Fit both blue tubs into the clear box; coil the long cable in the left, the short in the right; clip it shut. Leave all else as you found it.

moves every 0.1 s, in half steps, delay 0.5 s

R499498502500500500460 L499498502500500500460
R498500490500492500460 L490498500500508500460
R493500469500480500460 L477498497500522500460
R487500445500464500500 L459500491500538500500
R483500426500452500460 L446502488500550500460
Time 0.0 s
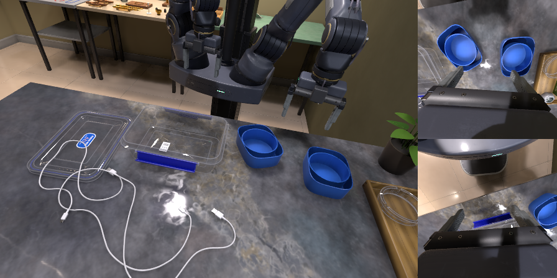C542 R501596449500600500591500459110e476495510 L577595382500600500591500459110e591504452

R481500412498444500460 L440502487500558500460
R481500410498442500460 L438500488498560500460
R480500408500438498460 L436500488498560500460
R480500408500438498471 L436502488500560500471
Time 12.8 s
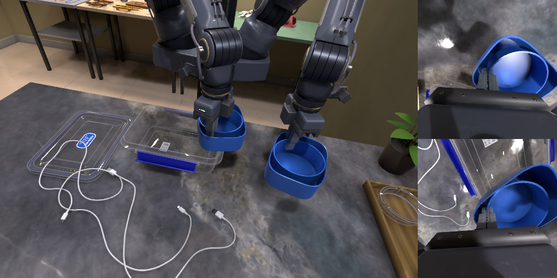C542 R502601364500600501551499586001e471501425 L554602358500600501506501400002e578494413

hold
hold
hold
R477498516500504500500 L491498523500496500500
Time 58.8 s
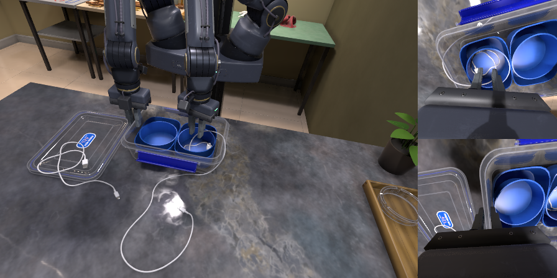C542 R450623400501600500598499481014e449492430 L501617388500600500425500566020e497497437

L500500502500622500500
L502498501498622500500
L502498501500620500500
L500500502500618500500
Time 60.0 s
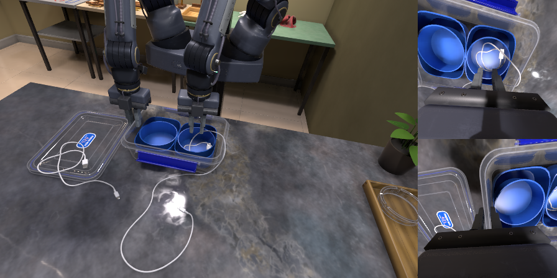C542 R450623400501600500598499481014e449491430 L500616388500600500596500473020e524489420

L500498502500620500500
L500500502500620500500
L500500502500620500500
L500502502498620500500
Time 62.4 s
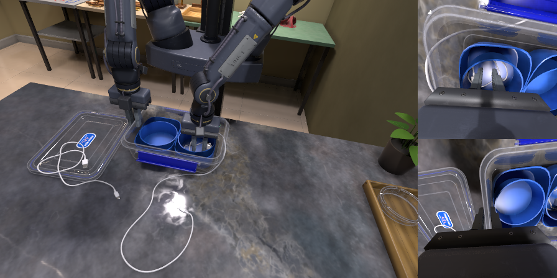C542 R450623400501600500598499481014e449491430 L503637388500600500401500513020e545513398

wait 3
L499500504500500500539
L497500507500492500500
L496500509500452500500
L496500509500406500500
L496500509500384500500e447478521
L496500509500380500500
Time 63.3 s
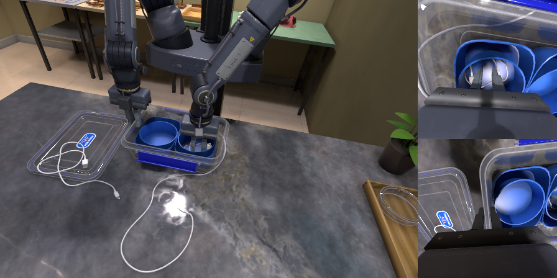C542 R450623400501600500598499481014e449491430 L503638388500600500401500513020e545513398

L496500509500378500500
L496500509500382500500
L497500507500380500500
L499500504500380500500
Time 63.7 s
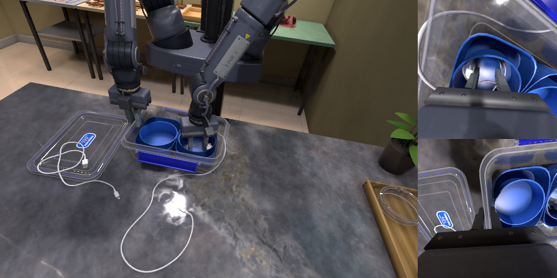C542 R450623400501600500598499481014e449491430 L502638390500600500410500457049e537510401

L500498502500378500500
L500500500500380500500
L500500500500380500500
L500500502500382500500
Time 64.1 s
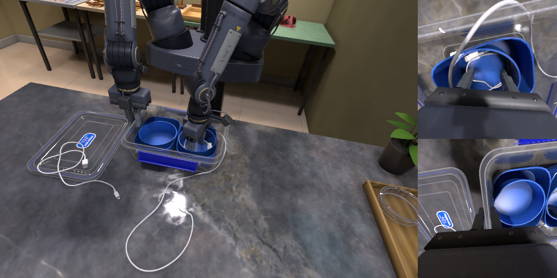C542 R450623400501600500598499481014e449491430 L501638391500600500477500403059e527507406

L500498502500380502500
L500498502500382500500
L502500501500378500500
L500500500500380500500
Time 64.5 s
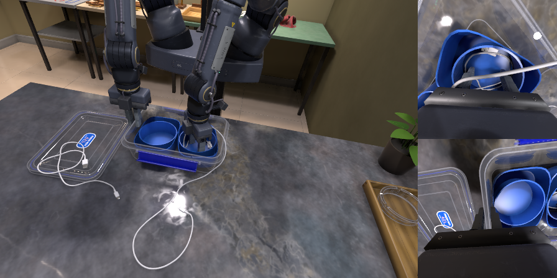C542 R450623400501600500598499481014e449491430 L501638391500600500562500421059e519505410

L500498502500382500500
L500498502500378500500
L500500502500380500500
L500500502500380502500
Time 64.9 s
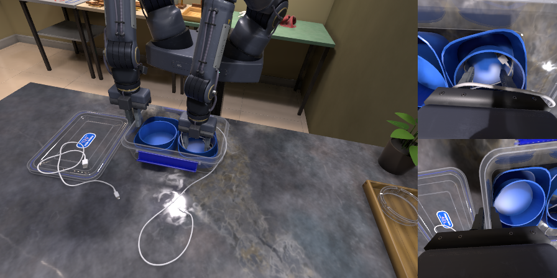C542 R450623400501600500598499481014e449491430 L501638391500600500600500500059e512505414

L502500501500380500500
L502500501500380500500
L500500502500380500500
L500498502500378500500
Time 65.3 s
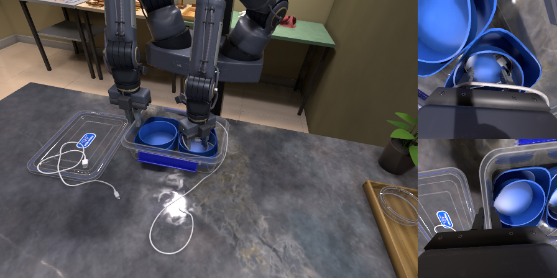C542 R450623400501600500598499481014e449491430 L501638391500600500563500578059e505506420

L500496502500378500500
L500492502500382500500
L502488501500380500500
L500486500500386500500
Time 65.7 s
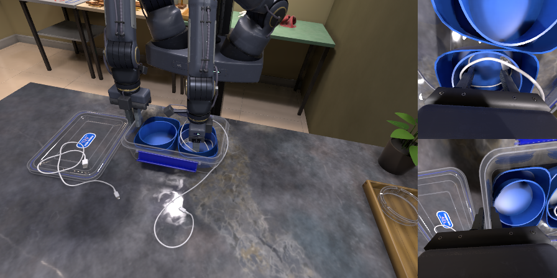C542 R450623400501600500598499481014e449491430 L501638391500600500480500598059e497509426

L500490502500430500500
L500496502500476500500
hold
hold
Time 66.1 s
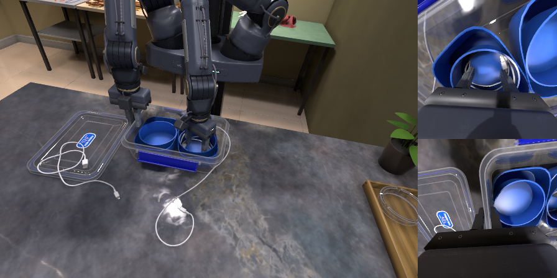C542 R450623400501600500598499481014e449491430 L501636391500600500411500545059e489513433

L502500501498500500461
hold
L500498502500500500500
hold
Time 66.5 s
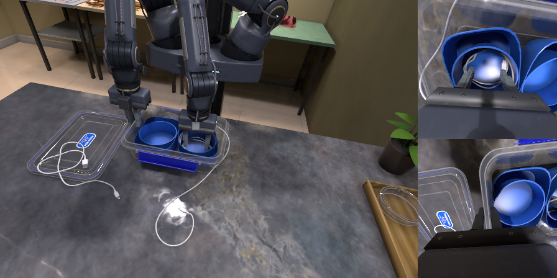C542 R450623400501600500598499481014e449491430 L501635391500600500401500515059e487514435

hold
hold
hold
hold
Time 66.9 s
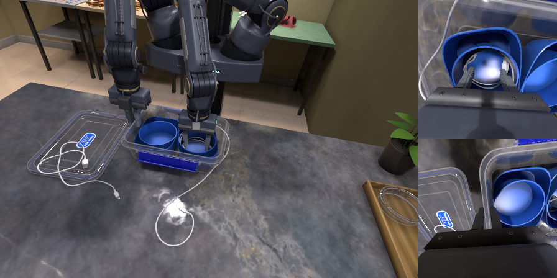C542 R450623400501600500598499481014e449491430 L501635391500600500401500515051e488513435

hold
L502498501
L502496500
L504484491e497500505
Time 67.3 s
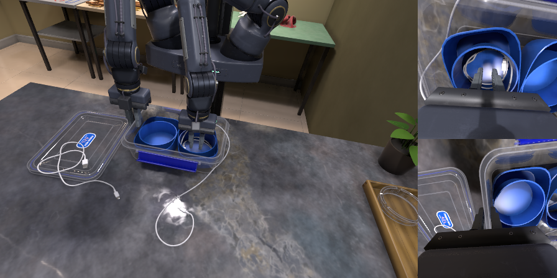C542 R450623400501600500598499481014e449491430 L501635391500600500401500515020e487513435

L504470483
L503450485
L500432490500508500500
L499430496500550500500
L500442500500594500500
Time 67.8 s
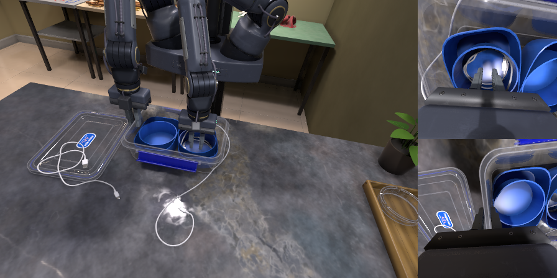C542 R450623400501600500598499481014e449491430 L501635391500600500401500515020e487513436

L502460501500614500500
L502474501500620500500
L502486501500622500500
L502496501498620500500
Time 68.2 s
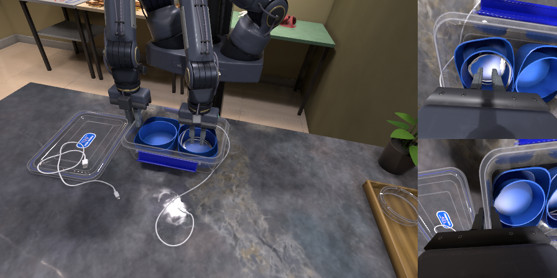C542 R450623400501600500598499481014e449491430 L501623387500600500402500522020e490505439

L500500502498622500500
L500498502500620500500
L500498500500618500500e535488475
L502498501500622500500
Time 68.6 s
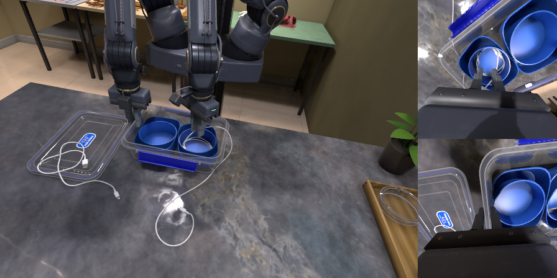C542 R450623400501600500598499481014e449491430 L501616387500600500451500587020e499495436

L500500502498620500500
L500498502498620500500
L500498502500622500500
L502500501500618498500
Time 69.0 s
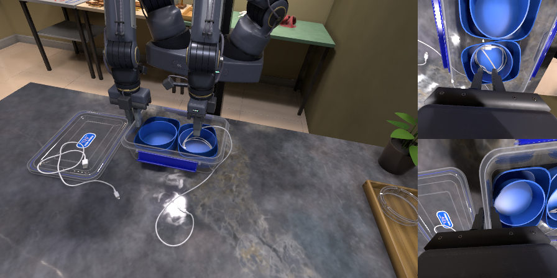C542 R450623400501600500598499481014e449491430 L501615387500600500538500593020e508491430

L502500501500620500500
L500498502500622500500
L500498502500620500500
L500498502498622500500
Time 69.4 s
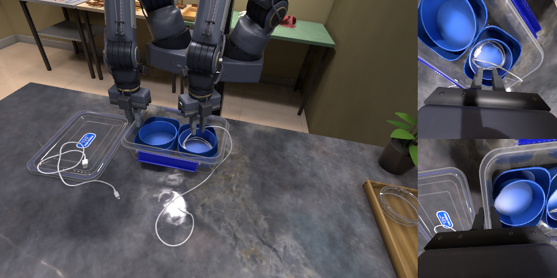C542 R450623400501600500598499481014e449491430 L501615387499600500596501528020e517489425

L502500501498620500500
L502500501500620500500
L500498502500620498500
L500498502498620500500
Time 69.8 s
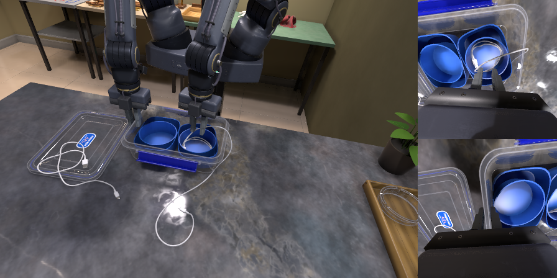C542 R450623400501600500598499481014e449491430 L501615387500600500582500443020e526489419

L500500502500620500500
L502500501500622500500
L500504502500620500500
L500510502498618500500
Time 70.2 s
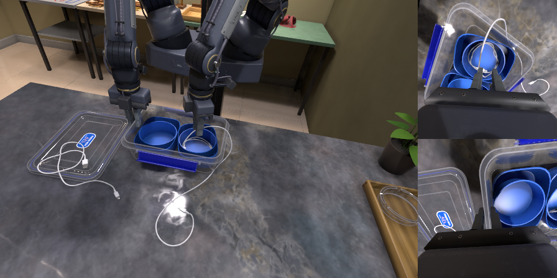C542 R450623400501600500598499481014e449491430 L501615387500600500506500400020e535491414

L500524502498618500500e519534475
L500540502500612500500
L501564504500572500500
L501578506
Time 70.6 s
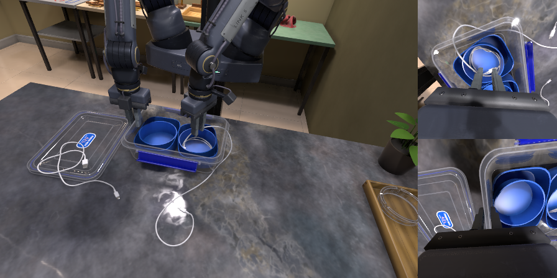C542 R450623400501600500598499481014e449491430 L501616387500600500426500433020e544495408

L501574512498504500500
L503560512
L502532508
L501510504
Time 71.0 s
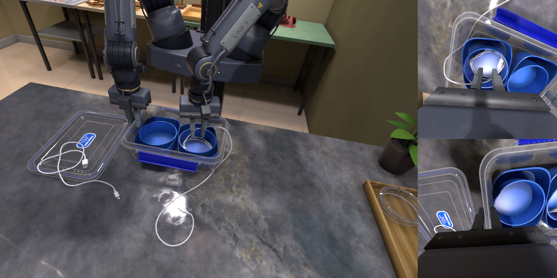C542 R450623400501600500598499481014e449492430 L501622387500600500400500509020e547504402

hold
hold
L500500502500500500540
L501502504500492500540
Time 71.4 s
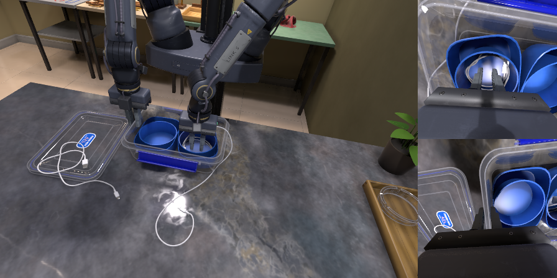C542 R450623400501600500598499481014e449491430 L502637389500600500401500514020e541511399

L501502504500450500540
L501500504500404500533
L503500505502382500500
L501500504500380502500
L499498502500378500500
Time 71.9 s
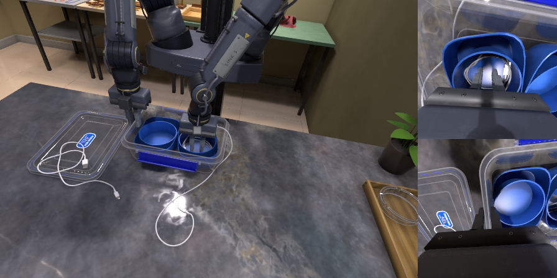C542 R450623400501600500598499481014e449491430 L502638389500600500401500513022e540511399

L499500504500378500500
L500500502500380500500
L500498502500378500500
L500498502500380500500
